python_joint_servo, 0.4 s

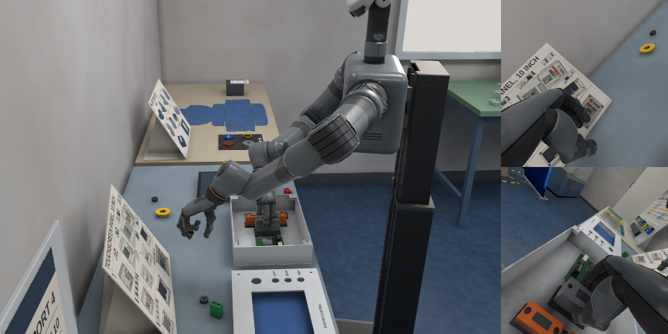R joints 29 30 -66 112 57 -61 -33, 349 77 62, 0 0 -100, -23 97 0, 31, tips 17 22 123, 26 70 124, 6 70 124, -14 43 56. L joints 44 91 -83 119 24 -34 82, 522 331 142, -1 0 -100, -100 -1 1, 30, tips 17 -23 123, 26 -70 125, 6 -70 125, -13 -40 67. Torso joints 760. Base. Camera 183 1589 928, 14 -90 -41, -99 -15 1
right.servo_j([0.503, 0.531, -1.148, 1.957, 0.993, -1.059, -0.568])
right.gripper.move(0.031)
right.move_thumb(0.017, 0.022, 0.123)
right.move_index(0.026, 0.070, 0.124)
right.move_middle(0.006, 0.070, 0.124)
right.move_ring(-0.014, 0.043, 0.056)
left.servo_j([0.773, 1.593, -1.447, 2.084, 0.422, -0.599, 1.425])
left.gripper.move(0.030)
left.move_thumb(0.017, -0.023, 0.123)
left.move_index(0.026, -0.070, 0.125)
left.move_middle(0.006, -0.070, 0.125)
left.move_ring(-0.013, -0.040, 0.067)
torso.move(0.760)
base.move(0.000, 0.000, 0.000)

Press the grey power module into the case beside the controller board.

right.servo_j([0.501, 0.524, -1.134, 1.912, 1.074, -1.040, -0.628])
right.gripper.move(0.016)
right.move_thumb(0.019, 0.037, 0.120)
right.move_index(0.025, 0.063, 0.123)
right.move_middle(0.006, 0.064, 0.122)
right.move_ring(-0.013, 0.042, 0.056)
left.servo_j([0.772, 1.594, -1.447, 2.085, 0.421, -0.599, 1.426])
left.move_index(0.025, -0.070, 0.125)
